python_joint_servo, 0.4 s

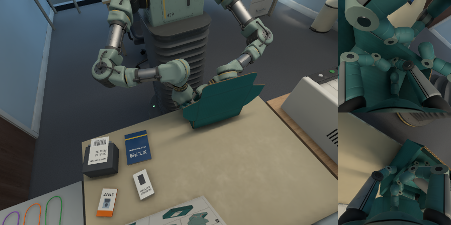R joints 63 35 -72 107 -143 109 123, 462 -120 67, 0 15 -99, 1 99 15, 10, tips 0 -2 147, 16 9 108, -16 10 108. L joints 56 22 -80 94 93 -54 137, 460 -96 36, 1 -72 -69, -47 -61 64, 19, tips 0 -14 137, 16 -9 108, -17 -9 108. Torso joints 370. Base. Camera 906 -321 704, -57 15 -81, 35 93 -7
right.servo_j([1.092, 0.603, -1.260, 1.862, -2.494, 1.899, 2.148])
right.gripper.move(0.010)
right.move_thumb(0.000, -0.002, 0.147)
right.move_index(0.016, 0.009, 0.108)
right.move_middle(-0.016, 0.010, 0.108)
left.servo_j([0.976, 0.381, -1.389, 1.633, 1.624, -0.936, 2.392])
left.gripper.move(0.019)
left.move_thumb(0.000, -0.014, 0.137)
left.move_index(0.016, -0.009, 0.108)
left.move_middle(-0.017, -0.009, 0.108)
torso.move(0.370)
base.move(0.000, 0.000, 0.000)

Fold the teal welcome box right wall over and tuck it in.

right.servo_j([1.084, 0.592, -1.260, 1.857, -2.490, 1.890, 2.147])
right.gripper.move(0.013)
right.move_thumb(0.000, 0.006, 0.143)
right.move_middle(-0.017, 0.009, 0.108)
left.servo_j([0.976, 0.357, -1.390, 1.618, 1.624, -0.930, 2.390])
left.gripper.move(0.016)
left.move_thumb(0.000, 0.012, 0.152)
left.move_middle(-0.017, -0.010, 0.108)
